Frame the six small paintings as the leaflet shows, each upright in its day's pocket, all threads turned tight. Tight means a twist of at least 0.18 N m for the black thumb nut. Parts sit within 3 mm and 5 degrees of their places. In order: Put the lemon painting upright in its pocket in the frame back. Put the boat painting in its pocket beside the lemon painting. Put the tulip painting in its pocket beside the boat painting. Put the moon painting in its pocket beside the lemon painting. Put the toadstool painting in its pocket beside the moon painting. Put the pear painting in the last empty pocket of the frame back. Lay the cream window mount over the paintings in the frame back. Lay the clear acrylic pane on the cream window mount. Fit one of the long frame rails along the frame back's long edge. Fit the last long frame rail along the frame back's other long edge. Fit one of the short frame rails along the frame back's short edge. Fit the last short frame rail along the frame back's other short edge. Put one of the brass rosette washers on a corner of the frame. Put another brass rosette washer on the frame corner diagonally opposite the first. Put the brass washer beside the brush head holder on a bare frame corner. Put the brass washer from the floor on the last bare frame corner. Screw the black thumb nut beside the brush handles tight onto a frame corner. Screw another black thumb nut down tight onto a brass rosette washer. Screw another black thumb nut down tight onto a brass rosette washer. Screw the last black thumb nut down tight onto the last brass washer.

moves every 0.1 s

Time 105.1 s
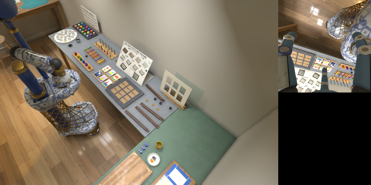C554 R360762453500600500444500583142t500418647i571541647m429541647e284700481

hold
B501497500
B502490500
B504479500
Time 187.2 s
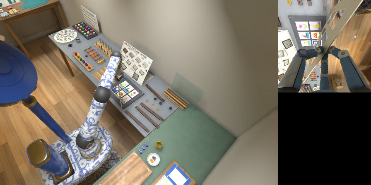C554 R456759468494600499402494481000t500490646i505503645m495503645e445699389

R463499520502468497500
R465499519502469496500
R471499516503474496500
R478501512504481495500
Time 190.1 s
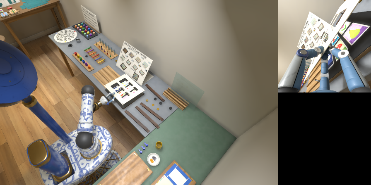C554 R439823479575499566500600501000t500490646i505503645m495503645e407745429

R499511502501500500500
R500506501
R500502500
hold
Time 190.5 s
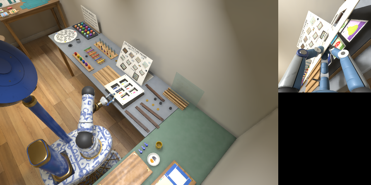C554 R439826480575499566500600502000t500490646i505503645m495503645e406748429

hold
R500504500
R500509499e503510502
R500511499
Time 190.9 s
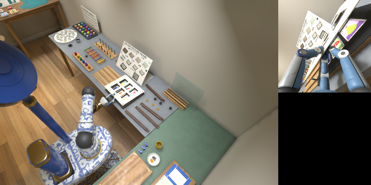C554 R439828480575499566500600502000t500490646i505503645m495503645e406750430

R501510500
R500506500
hold
hold
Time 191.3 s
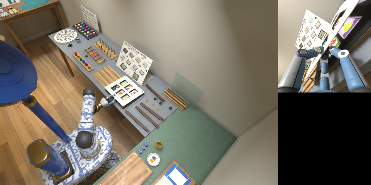C554 R439831480575499566499600502000t500490646i505503645m495503645e407753430

hold
R500500500
R500503500500500501500
R500505500499500502500
R500503500496500504500
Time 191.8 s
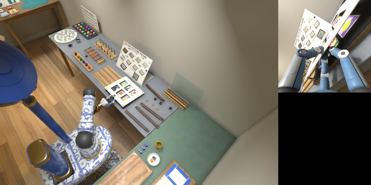C554 R439832480575501566498600501000t500490646i505503645m495503645e407753430

R500501500493500506500
R499501499492500508500
R499503499491500509500
R499503500492500508500
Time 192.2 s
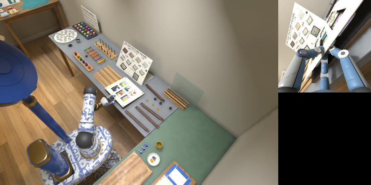C554 R439834480574518565486598489000t500491646i505503645m495503645e410746429

R499502500494500506500
R500501499496500504500
R500500499
hold
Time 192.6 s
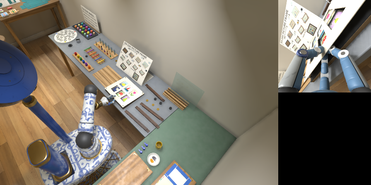C554 R439835480573524564482597484000t500490646i505503645m495503645e412742428

hold
Rt500519488i476486480m523486481
Rt500510494i487493490m512493490
Rt500498499i502501499m498501499
Rt500493501i509505501m491505501
Rt500493501
Rt500494502
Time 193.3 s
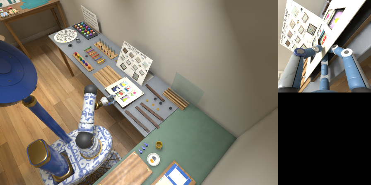C554 R438835480573524564482597484012t500484646i512507646m488507646e412742428

Rt500498500i504502501m496502501
Ri503502501m497502501
hold
Rt500501500i503502501
R501499500m498502501
hold
R499499499i502502500m498502501
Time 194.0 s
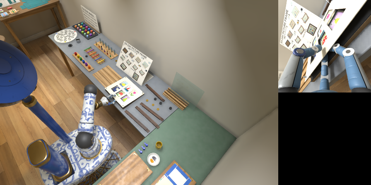C554 R439834480573524564482597484017t500484646i515508647m486508646e412742428

R496500497i501502500
R494500495
R493500494i499500500m500499500
R491499492i499499500m501499500
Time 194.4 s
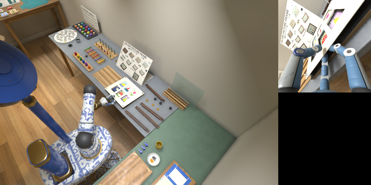C554 R437834478573524564482597484019t500484646i516510647m484510647e411742428

R487497489
R485496487i499499500
R486496487i499499500m501499499e495498499
R490497491
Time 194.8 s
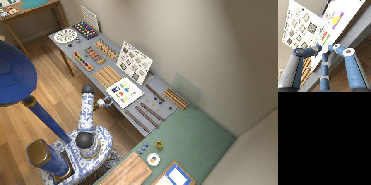C554 R431833473573524564482597484018t500484646i515509647m485509647e408741428

R495498496
R499499499
hold
hold
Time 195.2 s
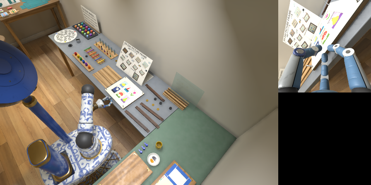C554 R430833472573524564482597484017t500484646i514509647m486508646e408741427

R500493500t500495500i504502500m495503500
R500485500t500489500i509505500m491505500
R500479500
R500477500
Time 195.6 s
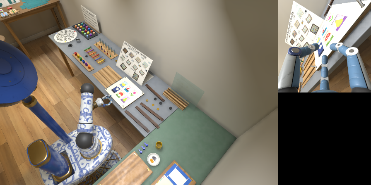C554 R429827472573524564482597484034t500474647i521513647m478513646e408736426

R500480500
R501486500
R501493500
R500497500
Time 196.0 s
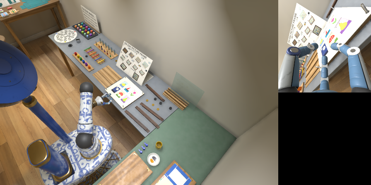C554 R430822472573524564482597484037t500473646i523514647m477513646e409730424

hold
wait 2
B504502500
B511507500
B519512500
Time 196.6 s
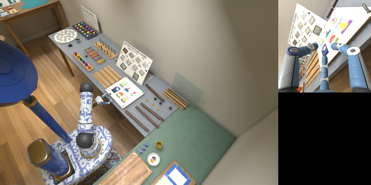C554 R430821473573524564482597485037t500473646i523514647m477513646e409730426

B526517500
B532520500
B537524500
B542526500
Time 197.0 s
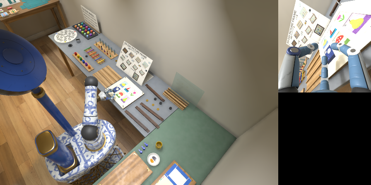C554 R436821487573524564482597484037t500473646i523514647m477513646e415730439

B545529500
B547530500
B547530500
B547529500
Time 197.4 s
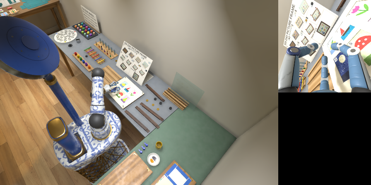C554 R444821506573524564482597484037t500473646i523514647m477513646e425730460

B545528499
B541526499
B536523500
B531520500
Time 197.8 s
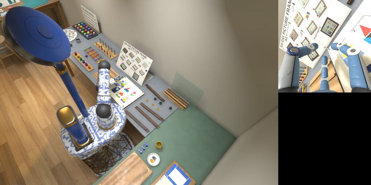C554 R454822527573524564482597484037t500473646i523514647m477513646e433730479

B524516500
B517511500
B509506500
hold
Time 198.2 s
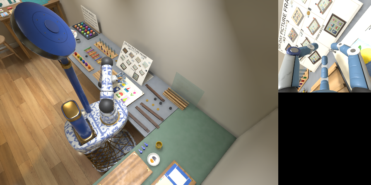C554 R458822536573524564482597484037t500473646i523514647m477513646e437730488

hold
hold
hold
hold
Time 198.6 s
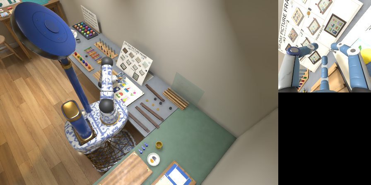C554 R458822536573524564482597484037t500473646i523514647m477513646e437730488

R509495497498505503500
R519489493496512506500
R531483490495519510500
R538480488494523513500
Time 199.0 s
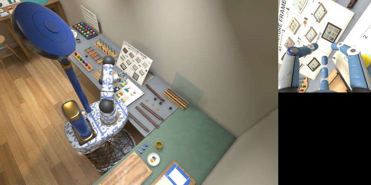C554 R465818533580533551472595484038t500473646i523514647m477513646e442723484

R544477486494526515500
R547476485495528516500
R548475485497529517500
R548476485499529518500
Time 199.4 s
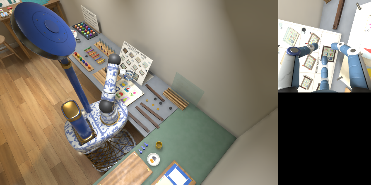C554 R485809526583554515446584494038t500473646i523514647m477513646e456710474

R548476485501528518500
R549476485503528517500
R549476484505528516500
R550476483506529516500e532496477
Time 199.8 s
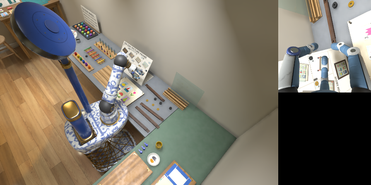C554 R505799519567573487430568523038t500473646i523514647m477513646e468704463

R550476483508528515500
R550477483510528514500
R549477483511528512500
R550477483512528511500
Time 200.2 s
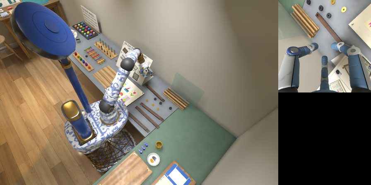C554 R525790511542587476435548559038t500473646i523514647m477513646e480704454

R551477482513528510500
R550478481514528509500
R550478481516528507500
R549478481516528505500
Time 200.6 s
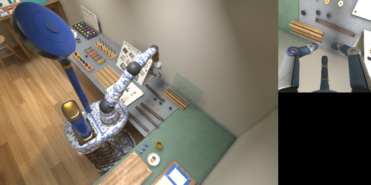C554 R545781504520596482460525588038t500473646i523514647m477513646e491707447

R549478481516528503500
R549479481517528501500
R549480481517528499500
R549480480517528497500
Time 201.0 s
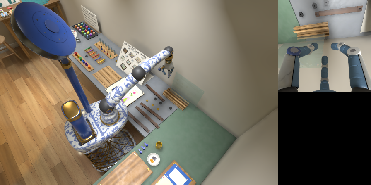C554 R563773497513599497494504600038t500473646i523514647m477513646e499711440

R549481480516528496500
R549481480516528494500
R549483481515528492500
R548485481514528490500
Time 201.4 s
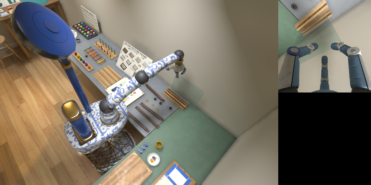C554 R586764489524596515538477590038t500473646i523514647m477513646e504715435

R544491483512525490500
R537497486510521491500
R524506491506515493500
R511513496503509495500
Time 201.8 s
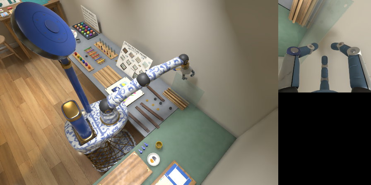C554 R602762483540590519559459570038t500473646i523514647m477513646e506717433

R503511500
hold
hold
hold
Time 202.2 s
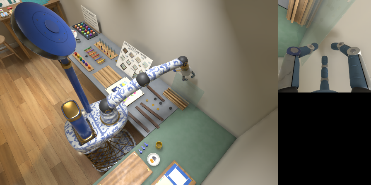C554 R603765483543589518560457567038t500473646i523514647m477513646e505715432

R499508501
R499516502501499500500t500503500i497498500m502499500e501499494
R499520502t500505500i495497500m504498500e501499493
R498520500e500498494
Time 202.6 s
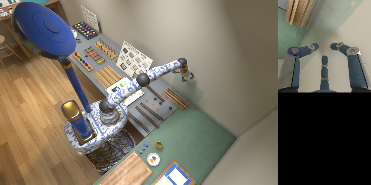C554 R603771483542588519560457568034t500475646i521512647m478513646e506715430

R498519500t500502500i499499499m501499500e500500496
R498516499t500506498i492495496m507496497
R499509499t500502500i499499500m501499500
Rt500504498i495497498m505497498
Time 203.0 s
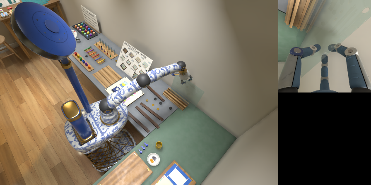C554 R602777483542588519559457568022t500481645i516509645m483510645e506715429

R500500500500500499500t500508497i490494496m510494496
Rt500515493i480489489m519489489
Rt500522488i473484480m527484481
Rt500519489i478487482m522487483
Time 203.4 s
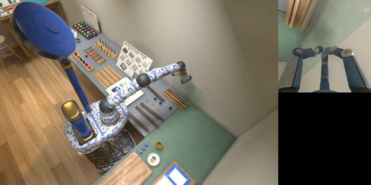C554 R602777483543588519559456568002t500488643i505504641m493504641e506715429

Rt500516492i484489488m516490489
R497499498499501501500t500512495i488492492m512493493
R492499493497502503500t500507497i493495496m507496496
R488499489496502505500t500503499i497497498m502498499
